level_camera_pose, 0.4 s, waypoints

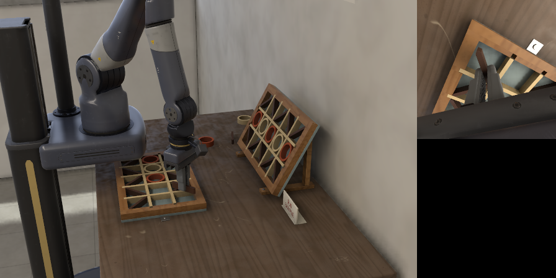R -85 694 1252, 0 100 0, -53 0 -85, 7. Base. Camera 755, -1 41 91, 100 2 0
R479674563500600500447500415007 B500500500

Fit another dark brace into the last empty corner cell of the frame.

R479674563500600500447500415000
